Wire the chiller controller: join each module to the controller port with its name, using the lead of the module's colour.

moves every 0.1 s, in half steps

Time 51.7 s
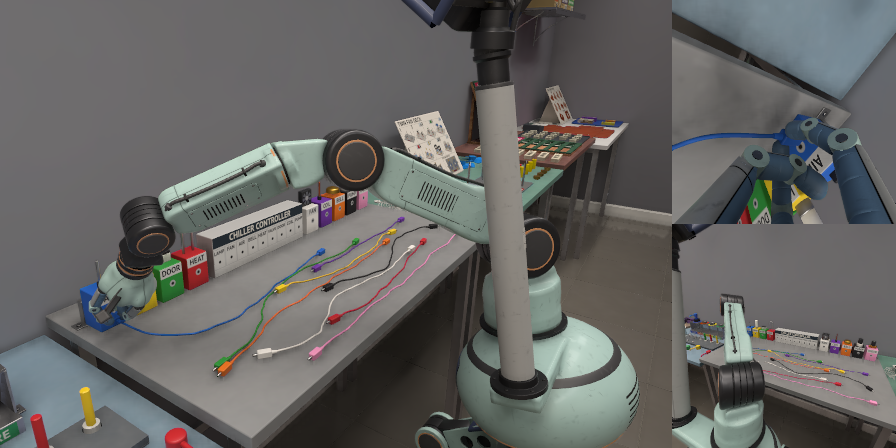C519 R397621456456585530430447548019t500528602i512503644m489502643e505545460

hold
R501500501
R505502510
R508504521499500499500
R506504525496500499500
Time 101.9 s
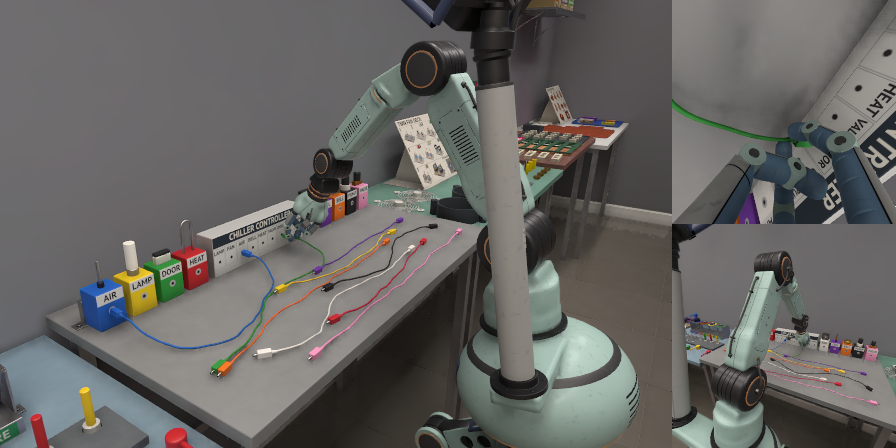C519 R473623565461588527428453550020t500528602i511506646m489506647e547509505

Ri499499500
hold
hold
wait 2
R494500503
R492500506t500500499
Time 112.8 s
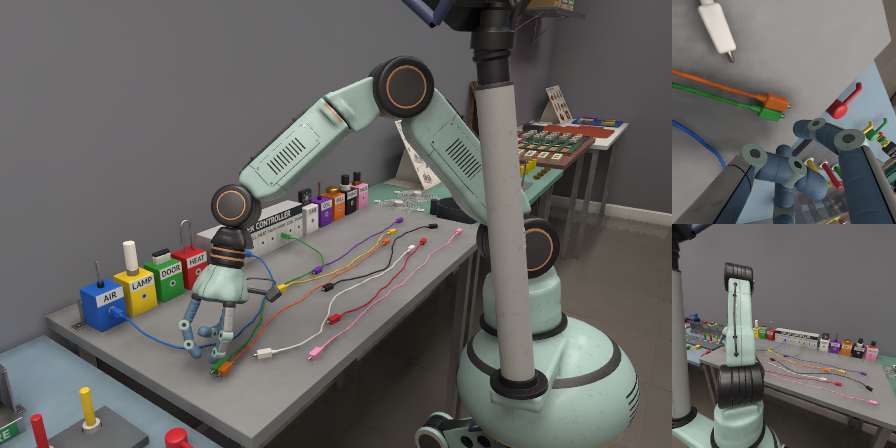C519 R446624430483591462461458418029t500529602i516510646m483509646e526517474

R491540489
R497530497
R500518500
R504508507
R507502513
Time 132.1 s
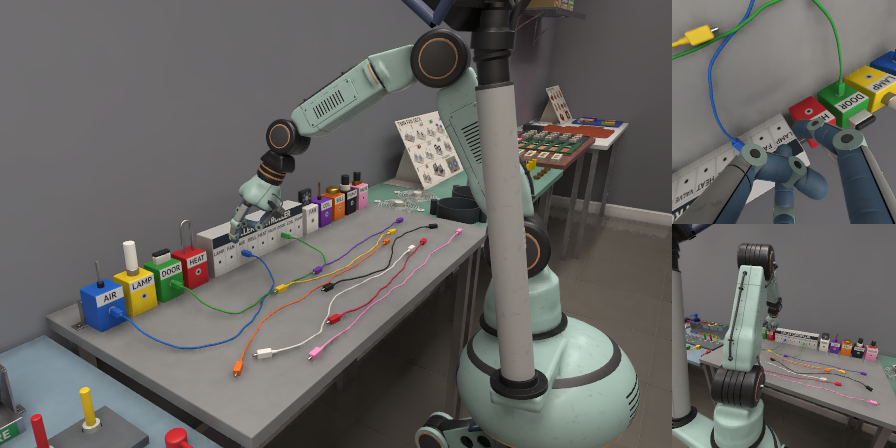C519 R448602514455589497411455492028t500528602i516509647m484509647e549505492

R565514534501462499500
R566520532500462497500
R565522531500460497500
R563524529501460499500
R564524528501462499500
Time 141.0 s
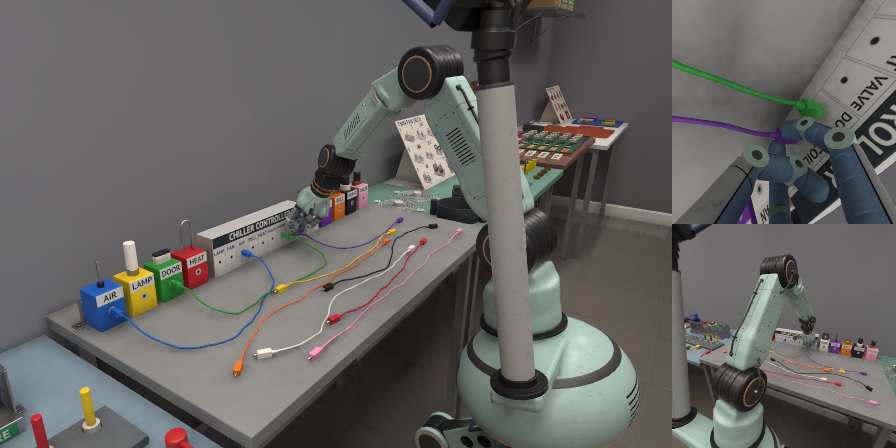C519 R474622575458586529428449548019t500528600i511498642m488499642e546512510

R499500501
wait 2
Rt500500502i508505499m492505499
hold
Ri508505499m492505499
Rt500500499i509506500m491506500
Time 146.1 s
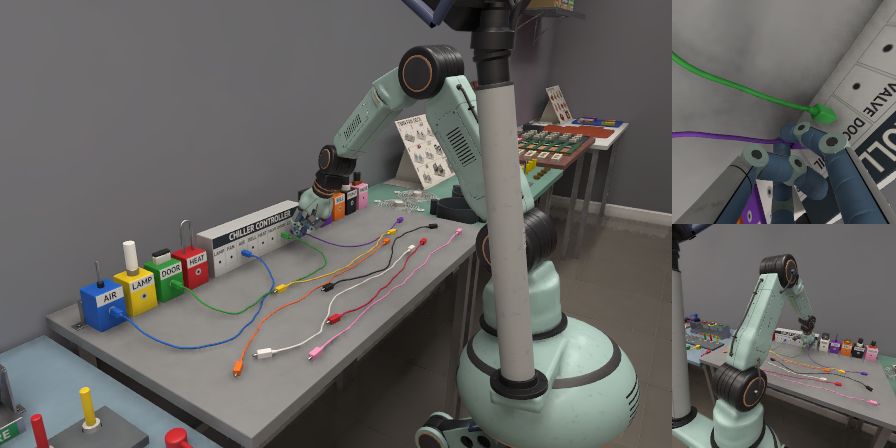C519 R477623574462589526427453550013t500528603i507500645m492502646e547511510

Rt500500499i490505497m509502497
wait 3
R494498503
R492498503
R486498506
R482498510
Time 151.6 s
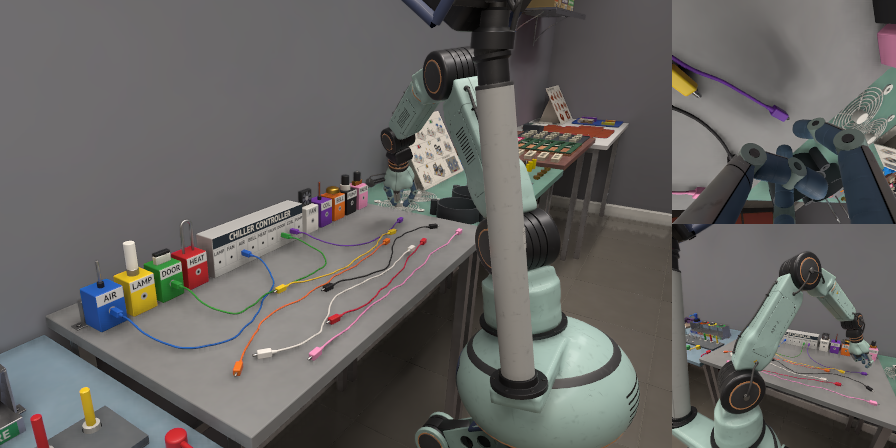C519 R551617620512591540528458587028t500528603i516509646m484510646e561513523

R520506514
R506500503500502500500
hold
R499500499
hold
hold
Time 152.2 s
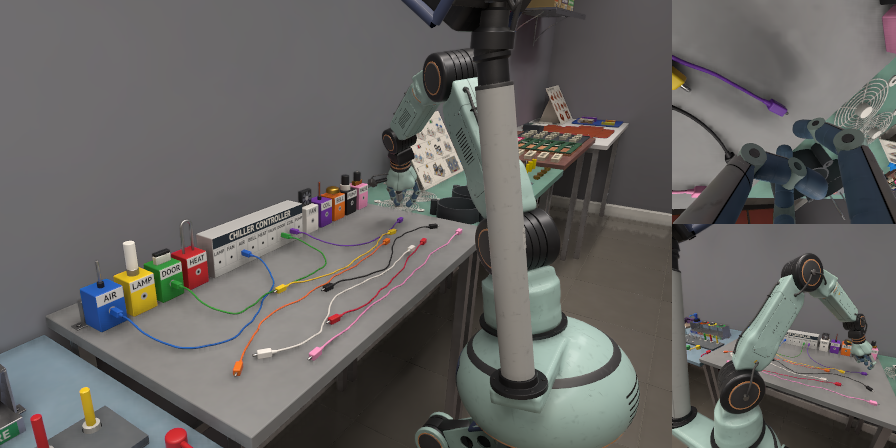C519 R553617621513591540530458586028t500529602i516509646m484510646e561514525

R491516497501510499500
R486536495501520499500
R486550495500524500500
R489550497500522500500
R494540497
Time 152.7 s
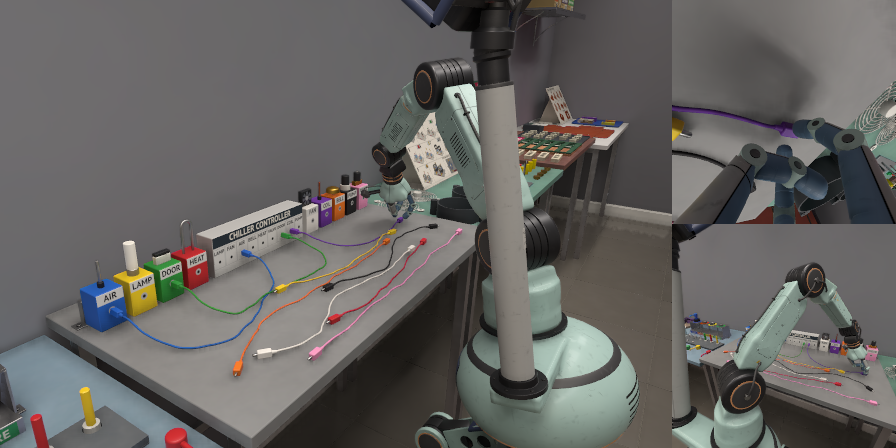C519 R550627620521591537543458579028t500529602i516509646m484510646e557519529

R499526499
R500512500
hold
hold
hold
Ri492495501m508495501
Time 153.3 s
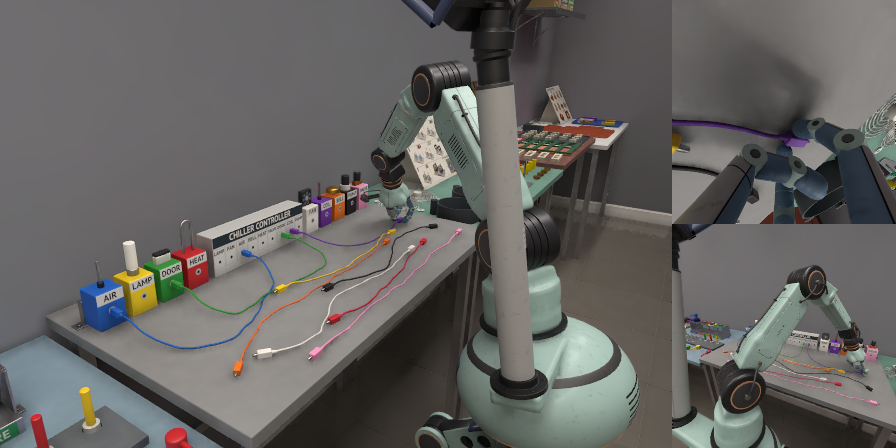C519 R550630620521591537543458579028t500529602i516509646m484510646e556520531

Ri483490490m517490490
Ri483490490m517490490
R500504500500502500500i485493491m514492491
Ri487499494m513498494
Ri487500495m513499495
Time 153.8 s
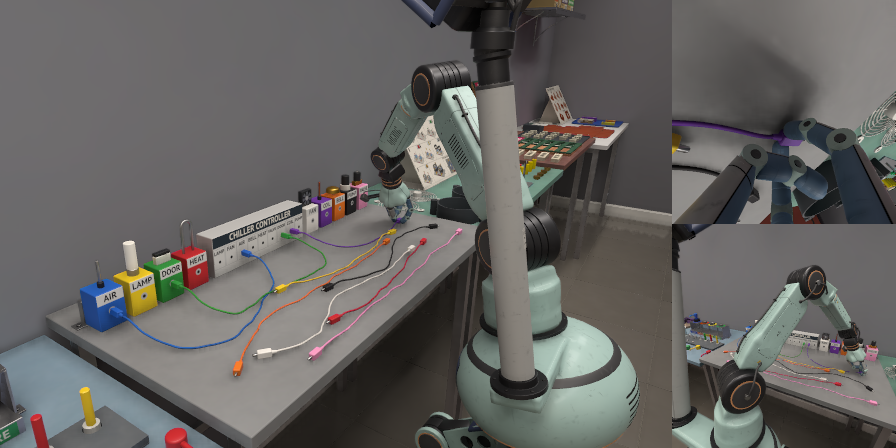C519 R550630620521590537544457579019t500528603i512502644m488503644e556520531

hold
Ri487500495
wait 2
R503486500500496500500
R506466497500488500500
R505450494500478500500
R501442490501468499500
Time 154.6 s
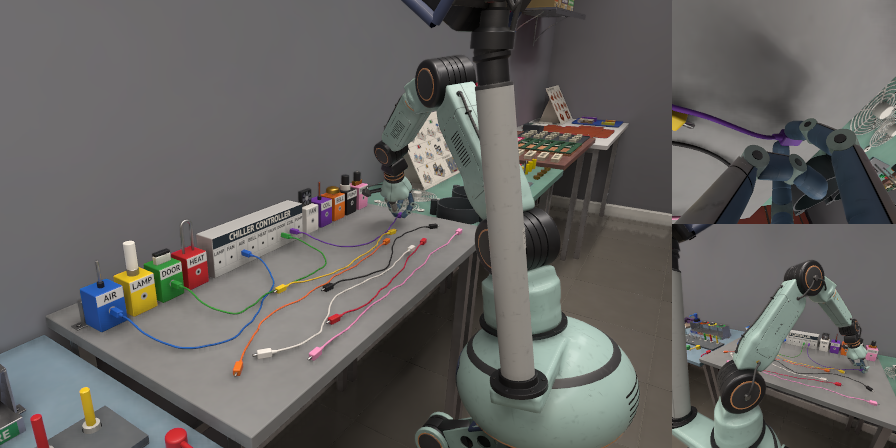C519 R550623620518590539537457583020t500528603i512503645m488503645e558516527

R493442487503462500500
R480448484503460500500
R465462478501462499500
R454476476500462500500
R448488476501460501500
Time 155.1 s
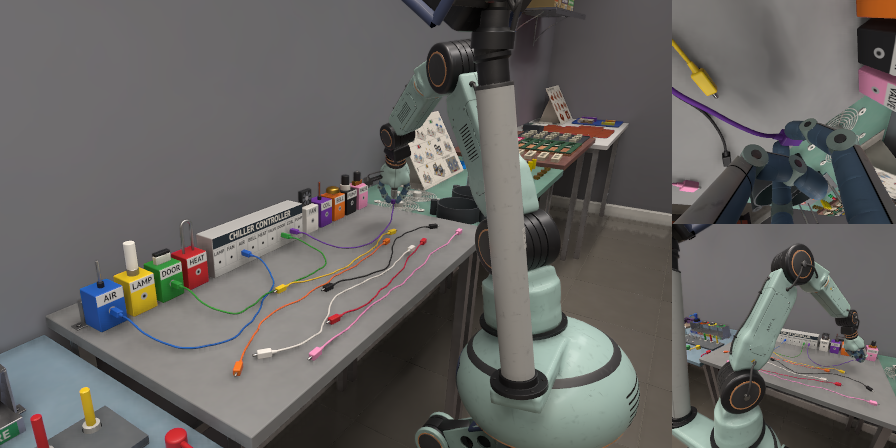C519 R543611615503590544505455589020t500529602i512503645m488503645e562509516

R448496476501460501500
R448500476501462501500
R447502477503462500500
R447500477503460500500
R447502477500460500500
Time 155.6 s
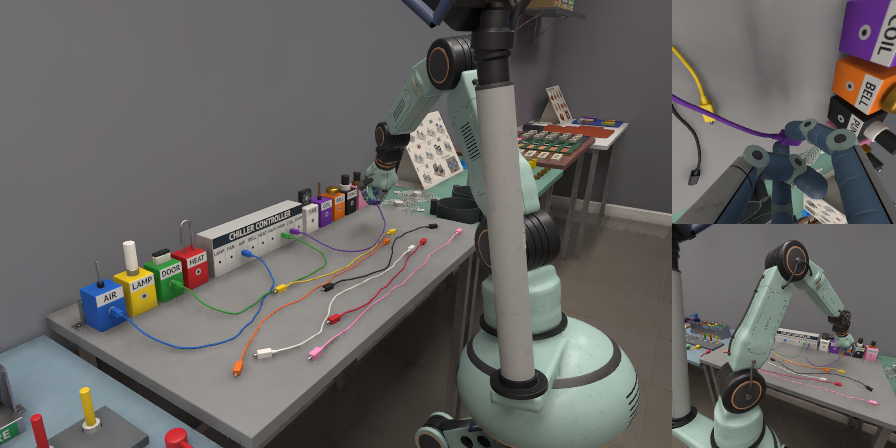C519 R528611609486589544473453584020t500528603i512503645m488503645e561507512

R444502477501460501500
R446502479501460501500
R447504480501460501500
R446508482501460501500
R446514487500460503500
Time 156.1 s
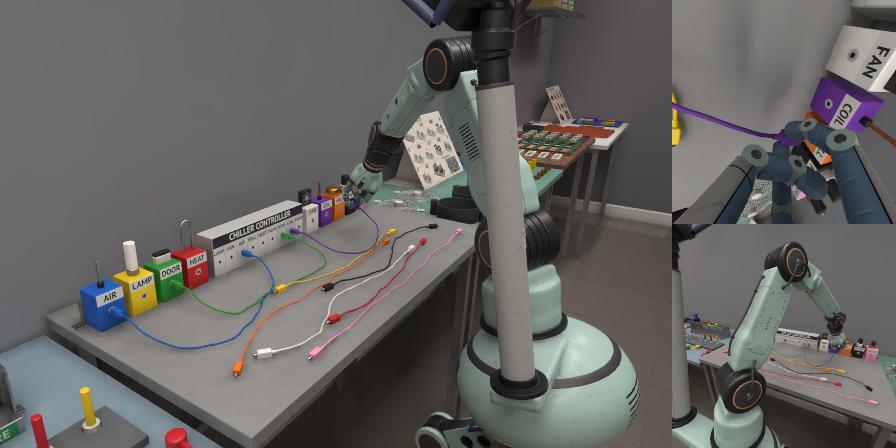C519 R513612603471588538445452569020t500529602i512503645m488503645e559508513

R446522496500460503500
R451534506501468501500
R459540511501476501500
R473532511
R486520509500496500500
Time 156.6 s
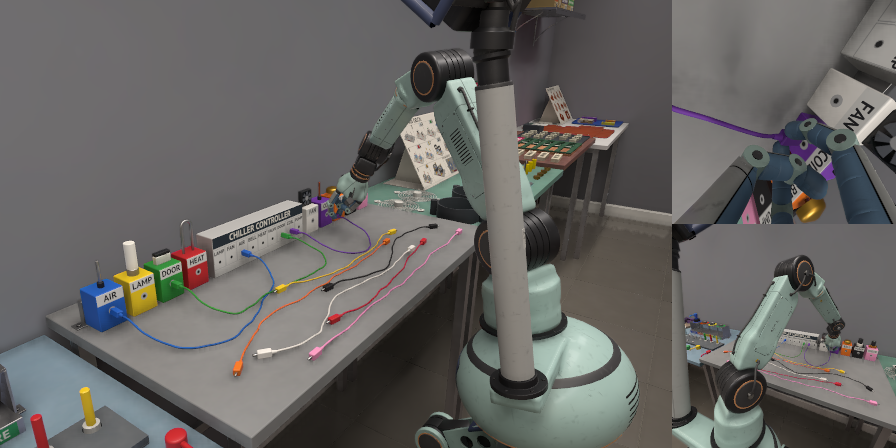C519 R501620604461587529430451553020t500528603i512503645m488503645e554514521

R496510504
R499502501
R500500500501500501500
hold
hold
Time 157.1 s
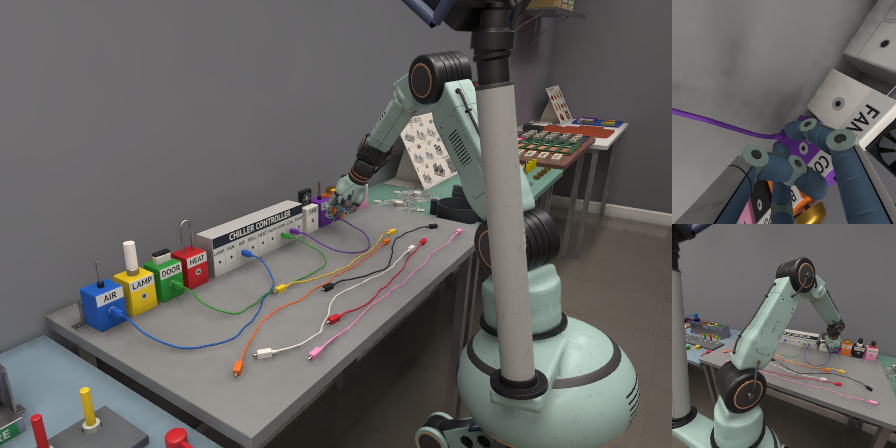C519 R501622604461587529430451552020t500529602i512503645m488503645e554515522

R505500510499504499500
R506500520499506499500
R505500524499506499500
R502500521499506499500
R498500514
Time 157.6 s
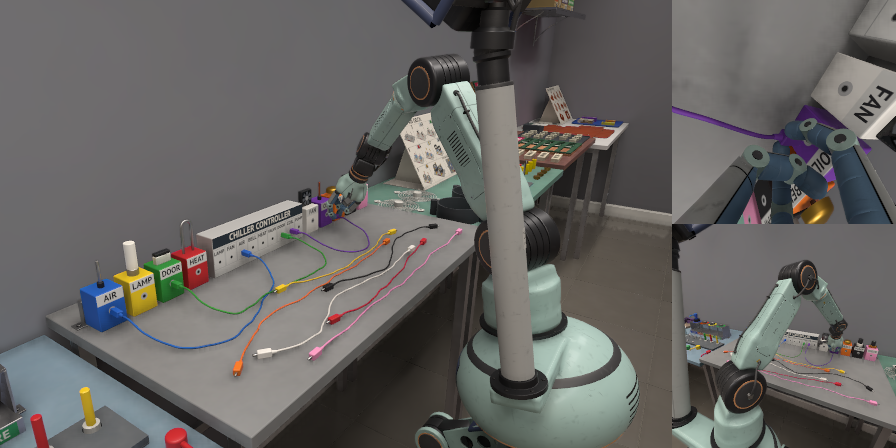C519 R502622609463588530432452556020t500528603i512503645m488503645e553517524

R493500507
R492500506
R492500506
R492500506
R492500506
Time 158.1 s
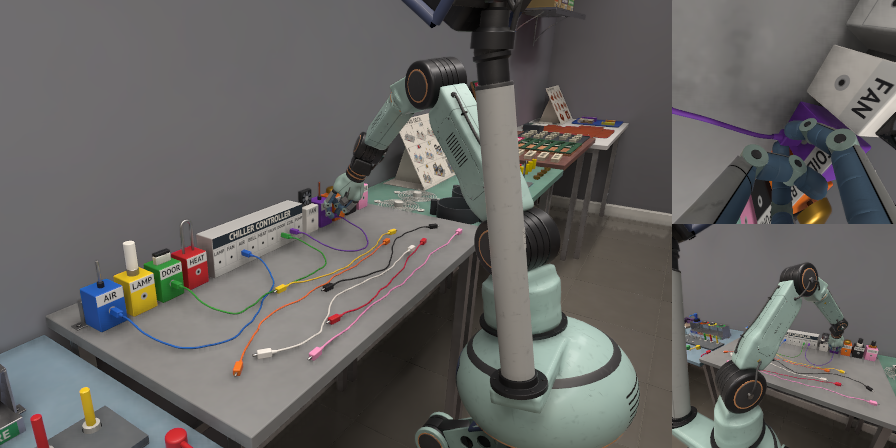C519 R500622610463588530432453556020t500529602i512502645m488503645e552518526

R492500506
R492500506
hold
hold
R500502500
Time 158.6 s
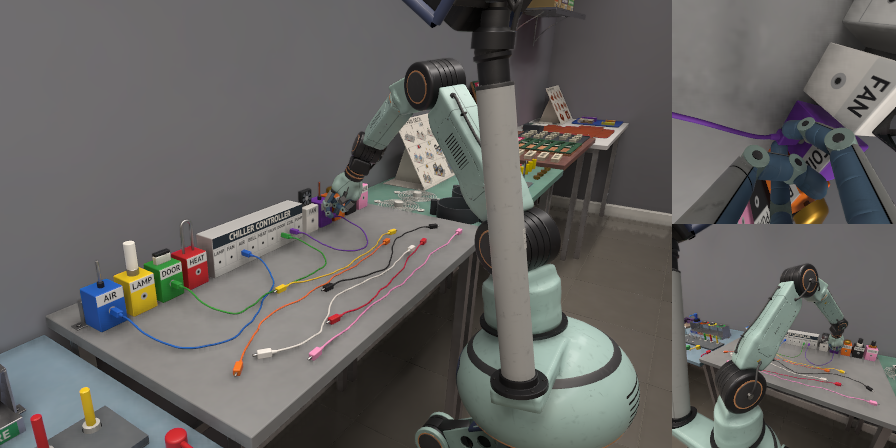C519 R499622611463588530432453556019t500528603i512500644m488501645e552518526

hold
R500502500
hold
hold
Ri506504499m495504499
Ri508505499m492505499
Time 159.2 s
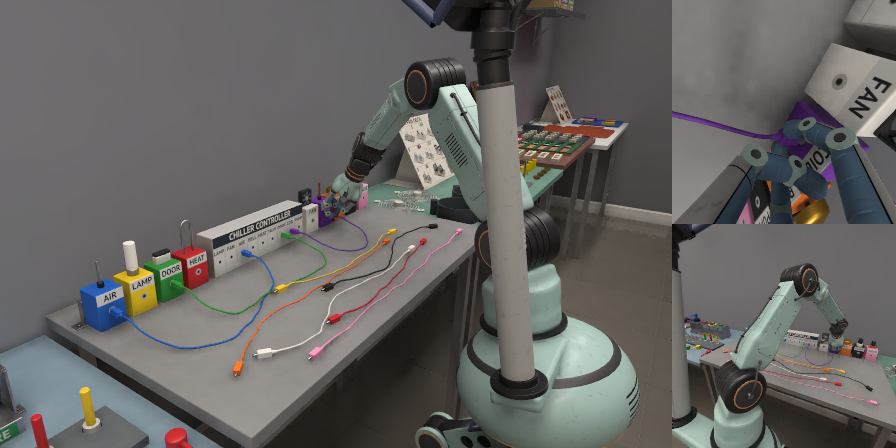C519 R499622611463588530432452556020t500529602i512501644m487502645e552518526

Ri508505499m492505499
Ri509506500m491505500
Rt500500499i502504502m498504502
Rt500499498i499503503m502503503
Ri496502503
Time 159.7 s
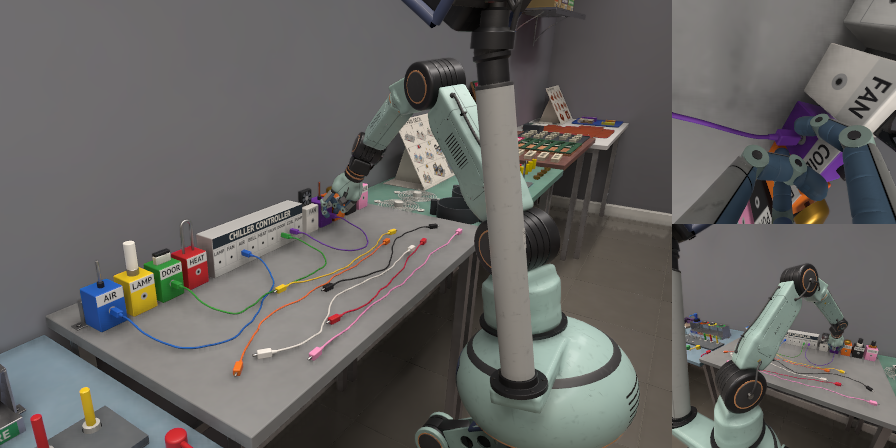C519 R499622611463588530432452556033t500528602i521508645m479509645e552518526

Rt500500499i496501502m504500501
hold
Rt500500501m502500500
Rt500500501
hold
R501500499t500500501
R510502495500496500500
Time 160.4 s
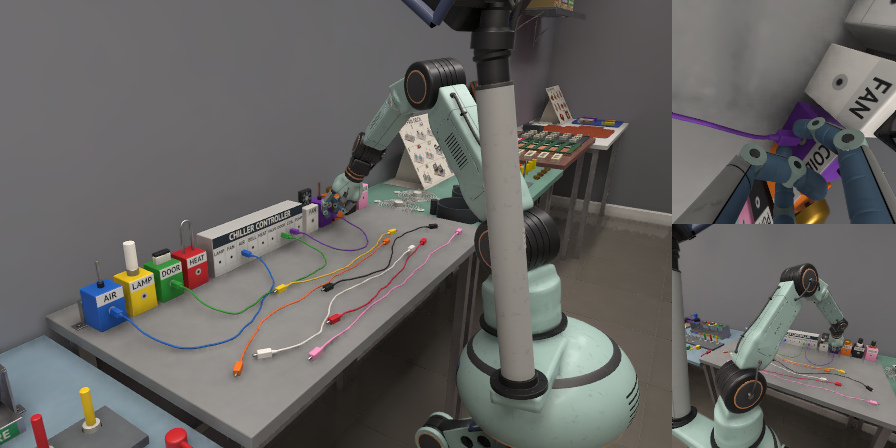C519 R499622611463588530432452556028t500528602i517509647m483510646e552518526

R518502490500490500500
R522504488500488500500
R521504490499490499500
R513502493499494499500
hold
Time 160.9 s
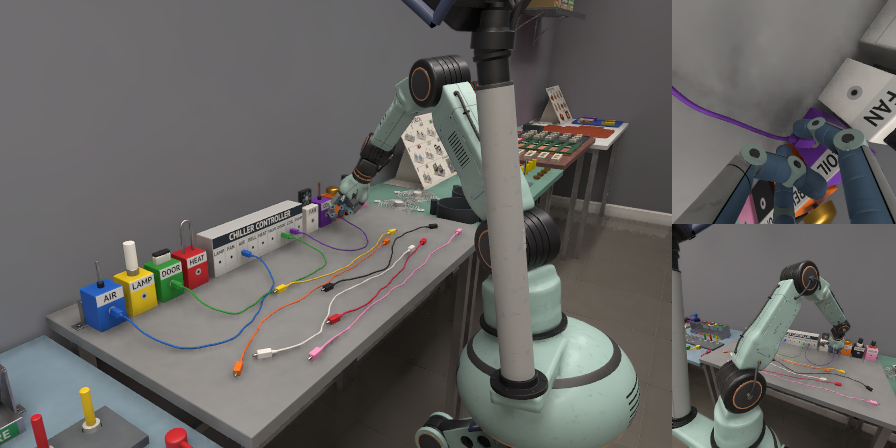C519 R504623608461588526427453550028t500528602i517509647m483510646e554517525

hold
hold
Ri492496500m508495500
hold
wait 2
Ri498499500
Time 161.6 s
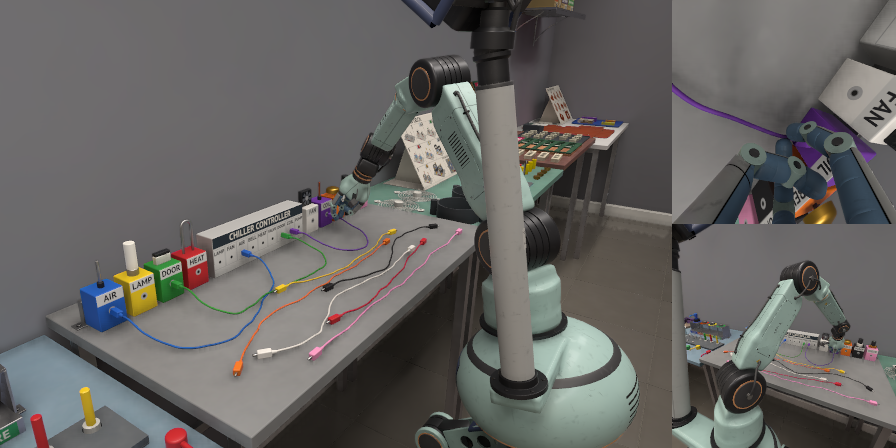C519 R504623608461588526427453550017t500528602i510506647m491505647e554517525

Rm501500500
hold
hold
Rt500500499
Rt500500498
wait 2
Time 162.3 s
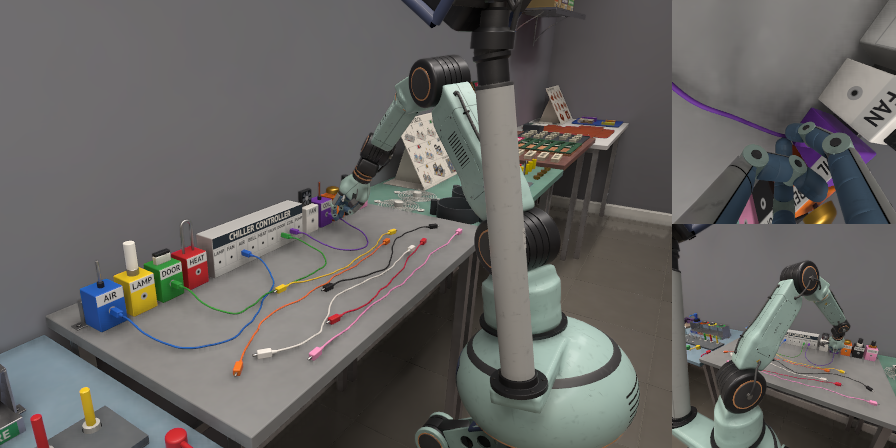C519 R504623608461588526427453550016t500528600i509505647m491505647e554517525

R496500504
R492500506t500500501
R489500506t500500502
R489500506
R492500506i500503500m501503500
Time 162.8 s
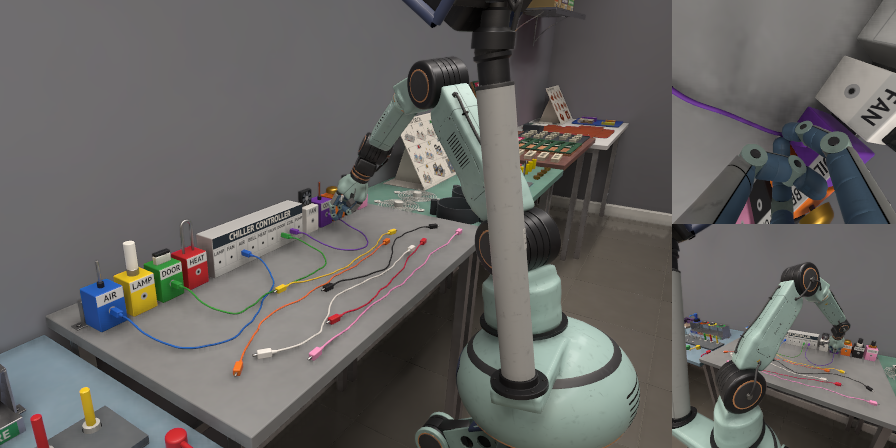C519 R502623609461588526427453550015t500528602i509502646m491502646e554518526

R493500504i500507501m501506502
Rt500500498i500511501m501510502
Ri500515502m501514503
Ri489504494m511503494
Ri483498490m515498491
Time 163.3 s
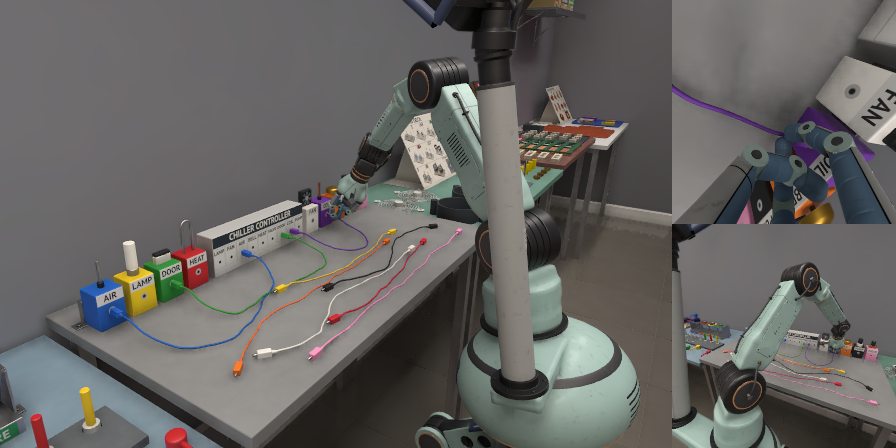C519 R502623609461588526427453550014t500528600i508503645m493503645e554518526

hold
Rt500500501i485499493m512500494
Rt500500502
Ri486501494m512502495
hold
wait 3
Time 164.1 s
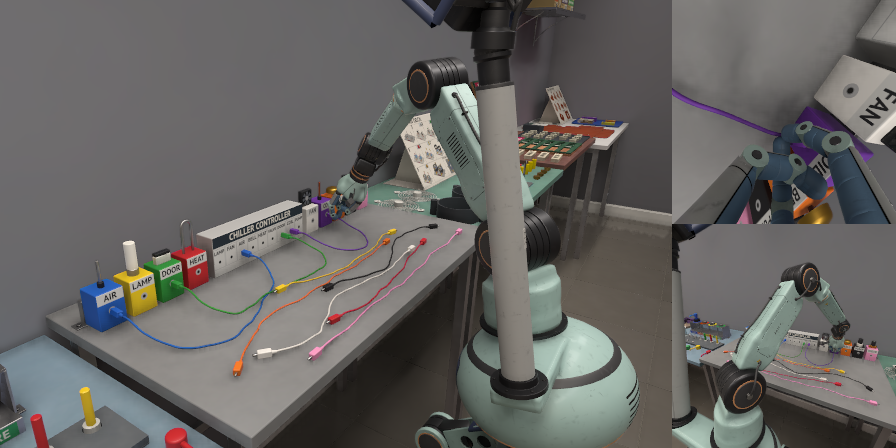C519 R502623609461588526427453550013t500528602i508502644m493501644e553518526

R496496504
R495492506
R489494509
R485496510
R481498512
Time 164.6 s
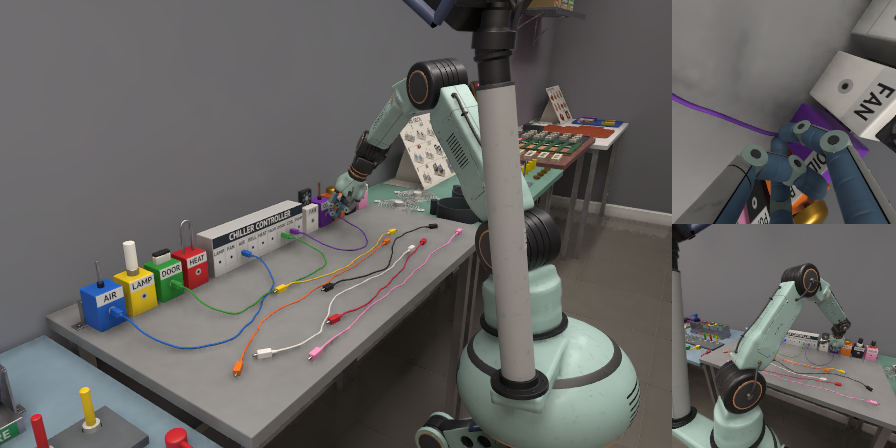C519 R500622610461589526427453550013t500528602i508498643m493498644e553518527

R481502512
R485502510
Ri487507496m512508497
Rt500500499m511509498
Rt500500498i486507496m512508497
hold
R496502502
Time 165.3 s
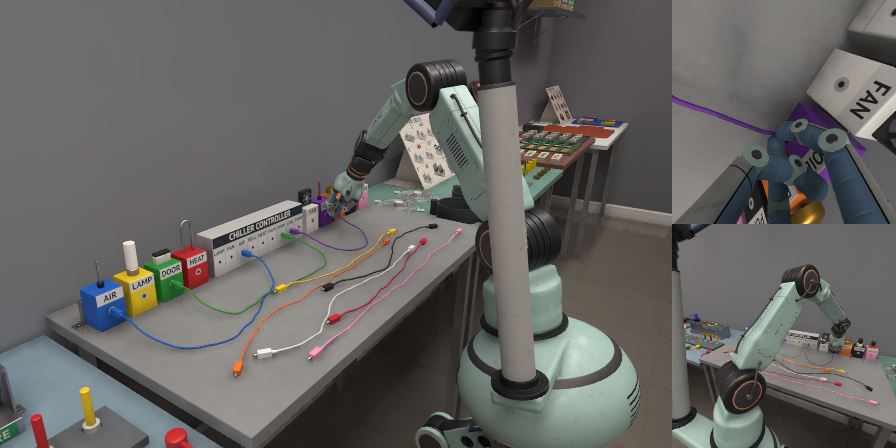C519 R500621611462589526427454551015t500528601i508495642m493495642e552519527

R504502498
R510502495
R511502494
R508500494t500500502i486502494m512502495
R504500498i486498492m513499493
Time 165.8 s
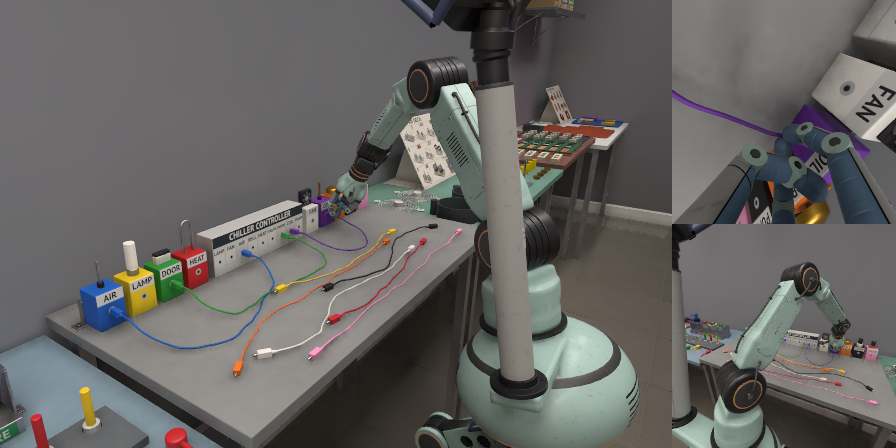C519 R502622609461588526427453550013t500528601i507503645m493503645e554518526

Rm513497493
Rt500500499
Rt500500498i505504499m494504499
Ri508505499m492505499
Ri508505499m492505499
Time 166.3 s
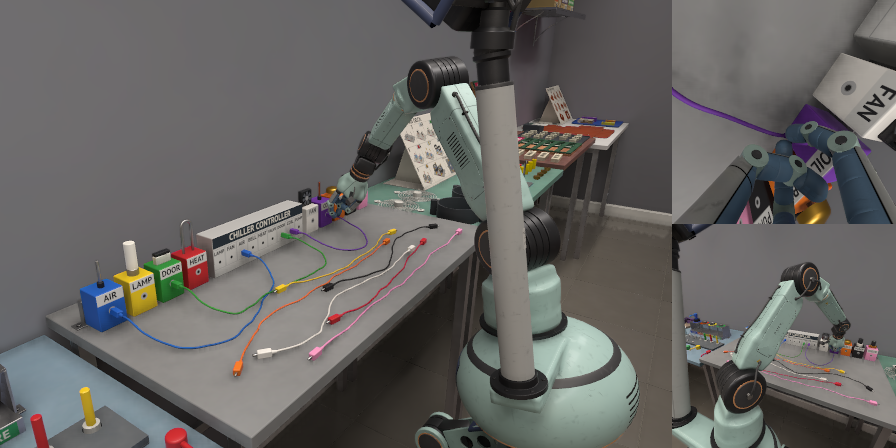C519 R502622610461588526427453550017t500528600i510505644m490505644e554518526

Ri510505500m490505500
Rt500500501i506503502m495503502
Rt500500502i502502502
Rm500500502
Ri498500501
hold
Rm501500500
hold
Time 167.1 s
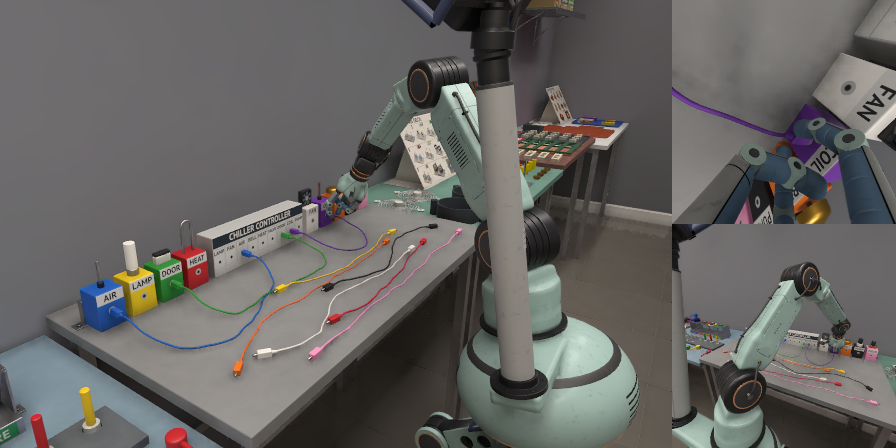C519 R502622610461588526427453550029t500528602i517510646m483510646e554518526

hold
hold
R506482497
R511466491500506500500
R517466488500518500500
R518474487499532499500
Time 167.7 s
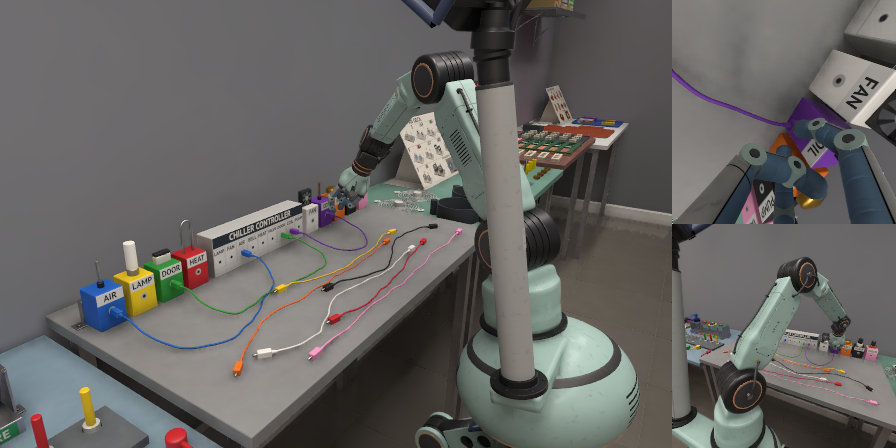C519 R504616608463588529431453555029t500528602i516510646m483510646e555514522

R519482488499538499500
R521488487499538499500
R524492487499538499500
R525496488499540499500
R525498488499540499500
